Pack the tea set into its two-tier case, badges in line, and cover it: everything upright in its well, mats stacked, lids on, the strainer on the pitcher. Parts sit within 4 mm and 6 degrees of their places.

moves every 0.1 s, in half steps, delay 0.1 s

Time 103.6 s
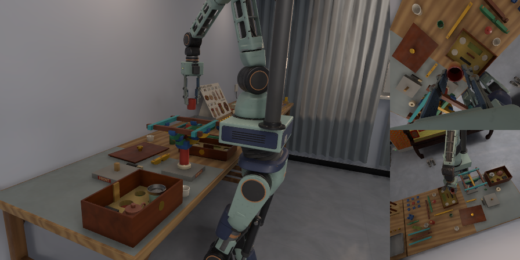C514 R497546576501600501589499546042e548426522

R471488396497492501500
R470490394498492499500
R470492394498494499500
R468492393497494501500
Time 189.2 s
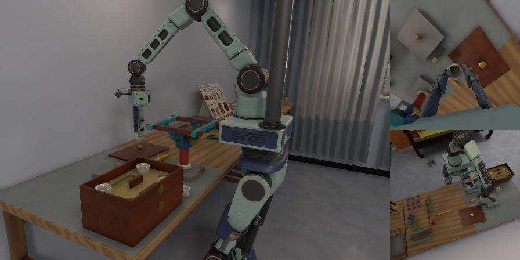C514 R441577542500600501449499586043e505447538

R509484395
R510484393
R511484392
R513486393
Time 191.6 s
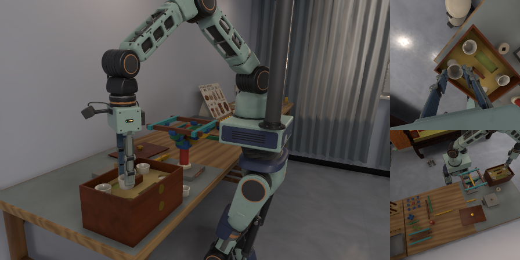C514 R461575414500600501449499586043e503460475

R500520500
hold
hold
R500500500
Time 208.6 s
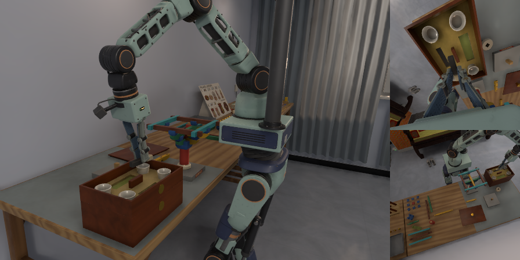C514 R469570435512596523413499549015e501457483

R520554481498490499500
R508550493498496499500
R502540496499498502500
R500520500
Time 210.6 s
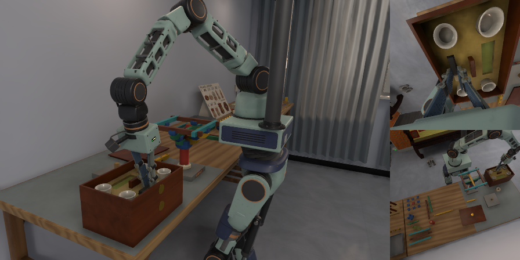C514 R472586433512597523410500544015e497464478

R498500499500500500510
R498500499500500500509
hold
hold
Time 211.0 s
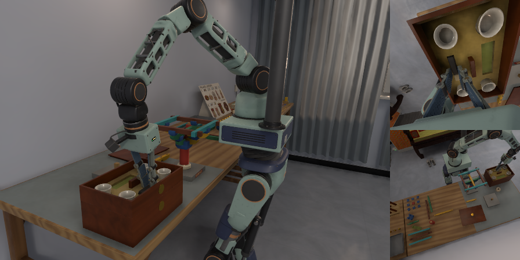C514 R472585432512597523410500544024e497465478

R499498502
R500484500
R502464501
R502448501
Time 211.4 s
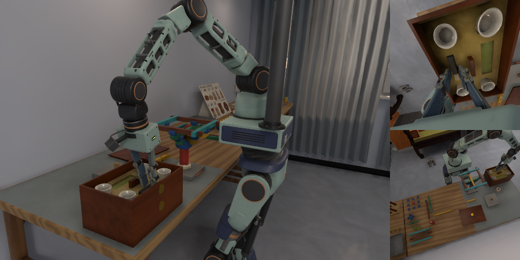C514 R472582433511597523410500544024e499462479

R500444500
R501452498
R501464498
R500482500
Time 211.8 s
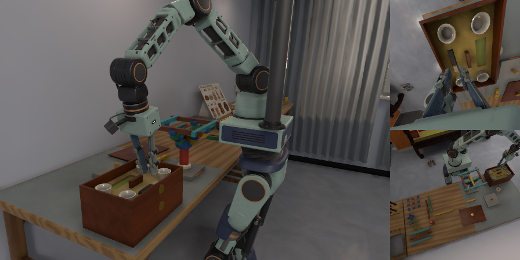C514 R472572433511597523410500544024e502457481

hold
hold
hold
hold
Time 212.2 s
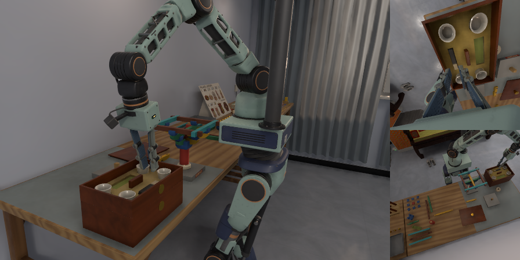C514 R472571433512597523410500544024e502457481

B500497500
B500492500
B500485501
B501479501
B501474501
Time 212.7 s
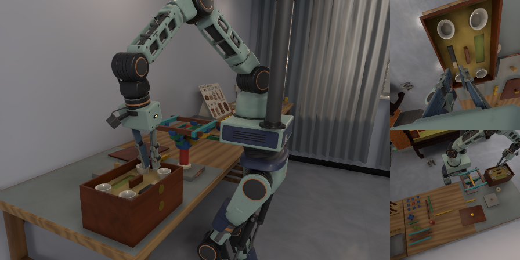C514 R474571436512596524410500544024e504457486

B501471502
B501468502
B501465502
B501464502
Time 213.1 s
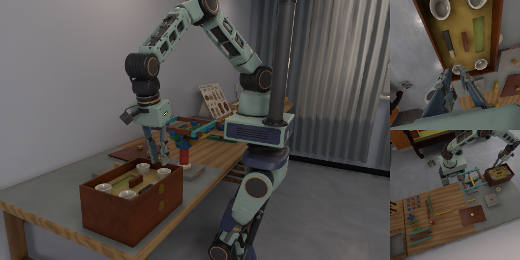C514 R481571449511596524410500543024e510457499

B501465502
B502467502
B502469501
B501472501
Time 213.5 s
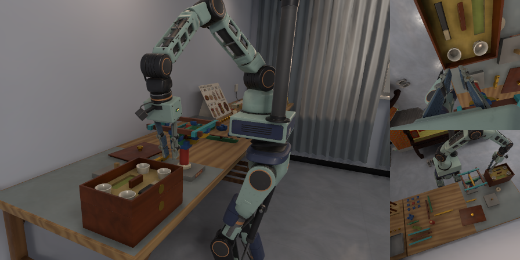C514 R487571462511597523410500543024e516457512

B500476501
B500482501
B501488501
B501493501
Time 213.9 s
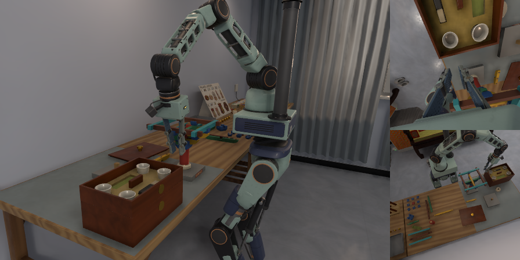C514 R491571470511597523410500543024e520457519

hold
hold
hold
hold
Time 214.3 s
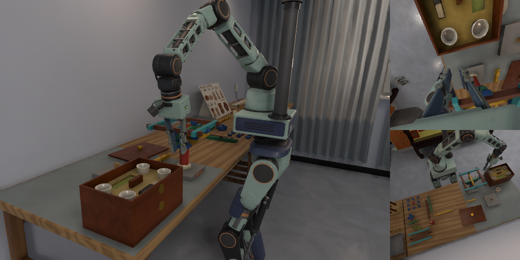C514 R491571470511597524410500543024e520457520

hold
R501478503
R500454509
R500434527499502502500
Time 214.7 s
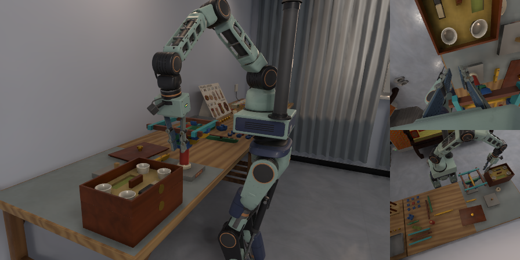C514 R491564472511597523410500543024e521455521

R501428547
R501434570498504499500
R502448588498506499500
R501462598497506501500
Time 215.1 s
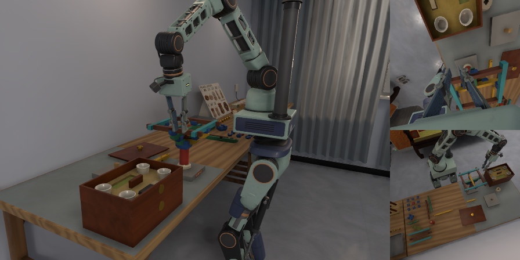C514 R491552485511597522411500545024e529443533

R502474606497506501500
R502484606498506499500
R501492607500506500503
R502498606499506502500
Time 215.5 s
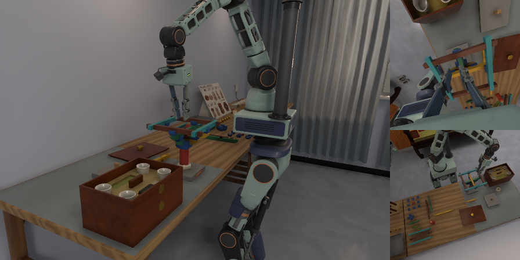C514 R492548508511598519413500549025e540435546

R504500606499508502503
R503504608497508501500
R503508608497506501500
R505510607499506502500
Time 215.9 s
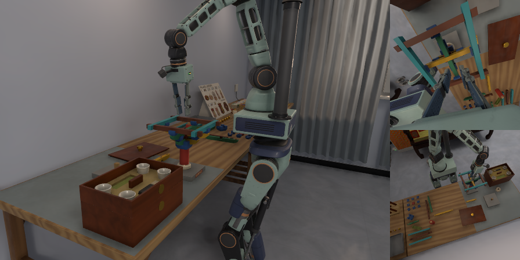C514 R492549532511598515416501554027e549430554

R506510605499506502503
R504514605499506502500
R505516607499506502500
R508518606499506502500
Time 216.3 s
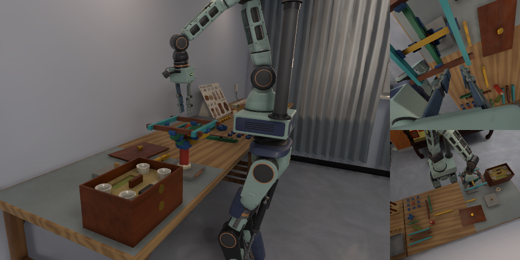C514 R493552555510599513418500557030e554429558

R509518605499506502500
R506520605499506502500
R509520605499506502503
R511522605499506502500
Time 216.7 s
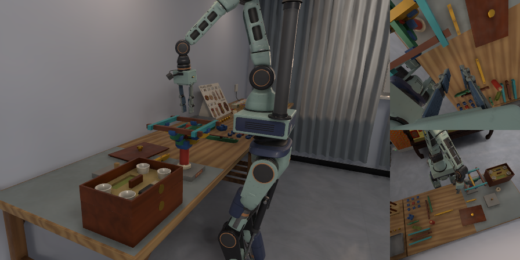C514 R495556578509599511421501561033e554429564

R511522605499506502500
R509524605498506504500
R510526603500506504503
R513526605501506503500
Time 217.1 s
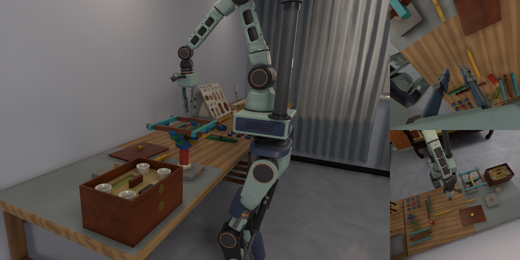C514 R497562600508599508424500565036e551431572

R514526603499506502500
R512526602499506502500
R514528603499506502500
R514528603501508503500
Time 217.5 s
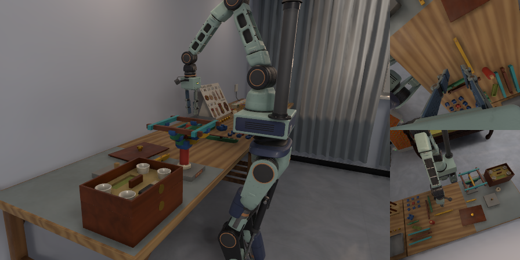C514 R500568623507600506427501568036e546435583

R515528601500506504503
R517530602498506504503
R517530602499506502500
R516530599501506503500
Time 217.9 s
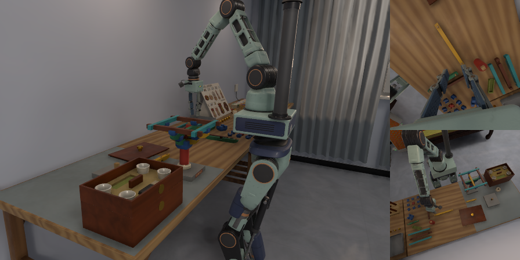C514 R504575648505600504431501572039e544443597

R516532599501506503500
R520534601499506502500
R519534598498506504500
R519532598500506504500
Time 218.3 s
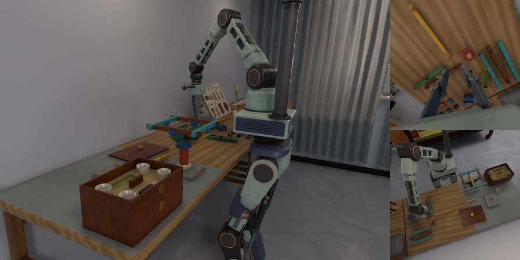C514 R508582670504600502434501575039e544453612

R519534598501506503500
R518536600501506503500
R518538600500506504500
R520538599500506504500
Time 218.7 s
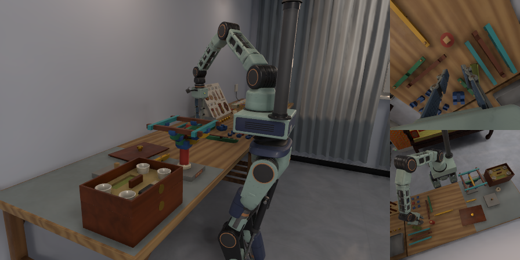C514 R512589689502600501437500578039e546467626

R520538595499506502500
R515536583499506502500
R512532571501504503500
R508526551
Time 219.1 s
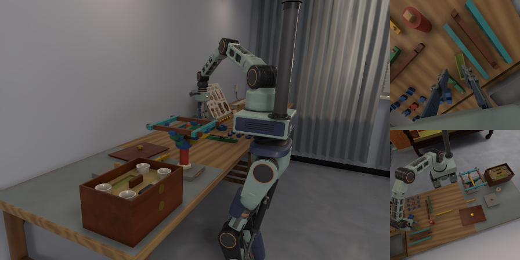C514 R516597707501600499440501580039e548486637

R506520534502502501500
R503512517502502501500
hold
R500500500
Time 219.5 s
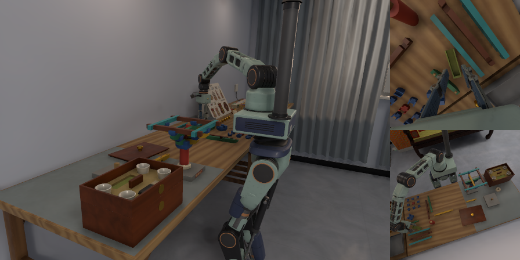C514 R517600712500600500441500581039e549492639

hold
R498504499
R499520497
R499536497
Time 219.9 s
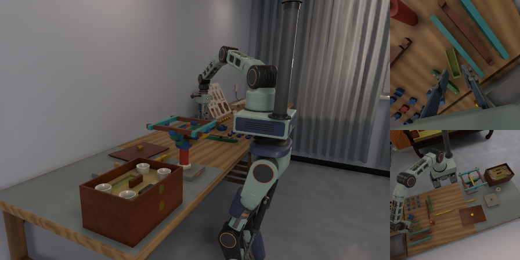C514 R517601711500600500441500581039e548492639

R499542497
R498534499
R500520500
hold
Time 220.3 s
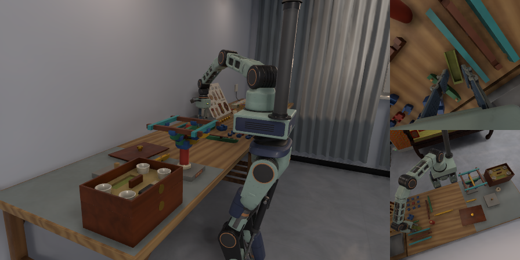C514 R517609711500600500441500581039e548497640

R500500500
R500500500500500500460
hold
hold
hold
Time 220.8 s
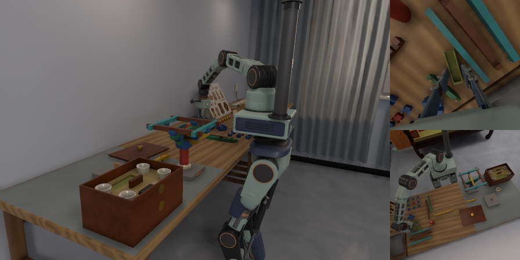C514 R517609711500600500441500581029e548497640

hold
hold
hold
hold
R500478500
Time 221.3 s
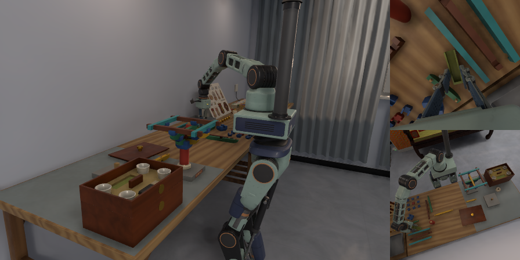C514 R517609711500600500441500581029e548497640

R500452500
R500428496500502500500
R496422485500504500500
R485420462500512500500
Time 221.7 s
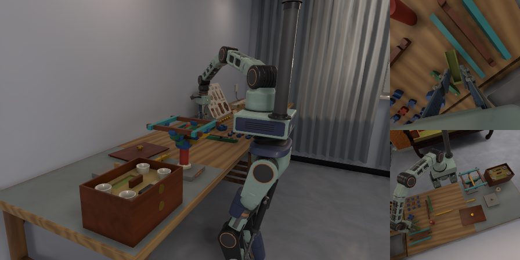C514 R516595710500600501442499582029e549486637

R478428436498518499500
R473436418498522499500
R471442410498526499500
R469450405498528499500
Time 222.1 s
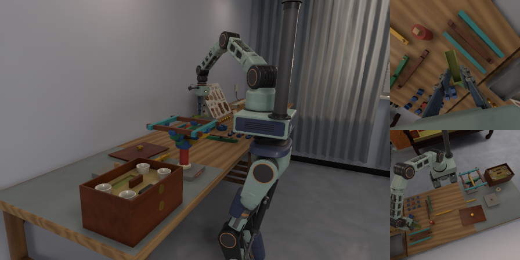C514 R512582696500600501454499589029e547466626

R467456404498528499500
R466458401498528499500e477438429
R466460401498528499500
R466464401498528499500
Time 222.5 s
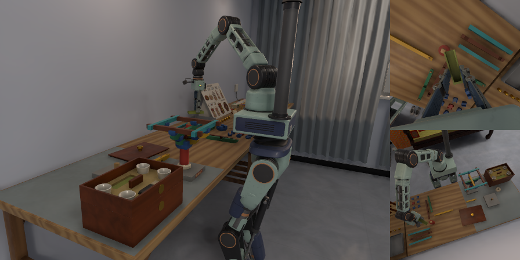C514 R505573675500600501473499596029e543452610

R467468399498530499500
R469470400498530499500
R467470399498530499500
R465470398498528499500
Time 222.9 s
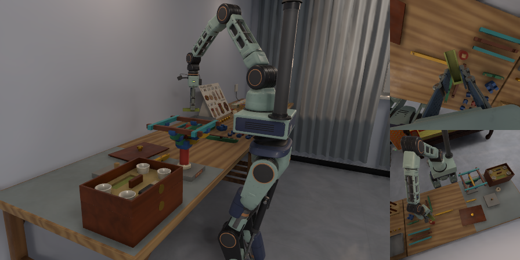C514 R496565650500600501498499600029e542442595

R468472397498528499500
R469474396498530499500
R467476395497530501500
R468476397497530501500
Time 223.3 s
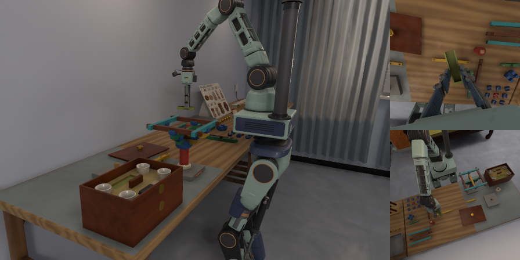C514 R490560630500600501518499598029e543436581

R469476396498530499500
R471478396500530500500
R471480395500530500500
R471482395498530499500
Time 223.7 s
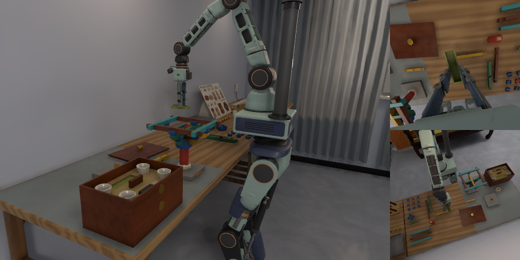C514 R483554605500600501542499591029e546432570

R471482395497530501500
R470484394497532501500
R471484395498532499500
R472486393498530499500
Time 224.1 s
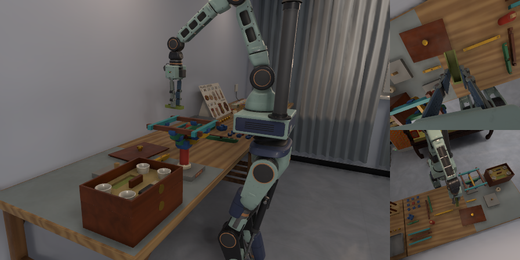C514 R477551584500600501559499580029e547431563

R473486391500530500500
R473486391499530502500
R475488392499532502500
R475490392497532501500
